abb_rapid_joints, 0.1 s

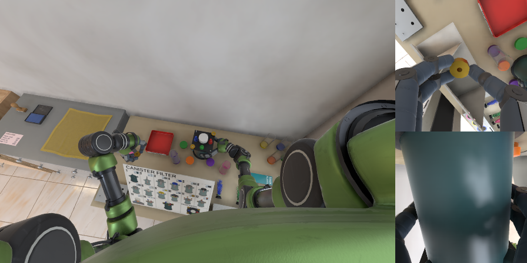R joints 24 -6 57 -74 56 -48, 443 -140 75, 33 92 -21, -94 34 0, 99, tips 0 -56 145, 12 61 146, -12 60 147. L joints 4 -10 133 34 -101 129, 392 185 294, 1 3 -100, 49 -87 -2, 17, tips 0 17 145, 12 -18 146, -12 -15 146. Torso joints 759. Base. Head -14 63. Camera 90 -15 985, 44 -11 -89, -25 -97 0
T_ROB_R: MoveAbsJ [24.4,-5.8,57.5,-73.9,56.2,-48.0], vmax, fine, tool0;
T_ROB_R: g_MoveTo 99.2;
T_ROB_R: Set_thumb [0.0,-56.0,145.2];
T_ROB_R: Set_index [11.5,60.5,146.5];
T_ROB_R: Set_middle [-11.5,60.2,146.9];
T_ROB_L: MoveAbsJ [3.7,-10.4,133.3,34.4,-100.6,128.6], vmax, fine, tool0;
T_ROB_L: g_MoveTo 16.5;
T_ROB_L: Set_thumb [0.0,17.1,144.7];
T_ROB_L: Set_index [11.5,-17.7,146.0];
T_ROB_L: Set_middle [-11.5,-15.4,145.6];
Set_torso [758.6];
Set_base [0.0,0.0,0.0];
Set_head [-14.4,62.9];

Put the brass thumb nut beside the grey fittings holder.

T_ROB_R: MoveAbsJ [24.3,-5.2,55.4,-73.1,56.2,-50.2], vmax, fine, tool0;
T_ROB_R: g_MoveTo 84.3;
T_ROB_R: Set_thumb [0.0,-13.8,139.7];
T_ROB_R: Set_index [11.5,22.7,145.7];
T_ROB_R: Set_middle [-11.5,22.3,145.9];
T_ROB_L: MoveAbsJ [17.2,-7.8,130.6,38.2,-107.5,119.1], vmax, fine, tool0;
T_ROB_L: g_MoveTo 1.5;
T_ROB_L: Set_thumb [0.0,6.7,140.6];
T_ROB_L: Set_index [11.5,-7.4,142.5];
T_ROB_L: Set_middle [-11.5,-8.3,143.2];
Set_torso [757.6];
Set_base [0.1,-0.1,0.0];
Set_head [-14.3,62.9];
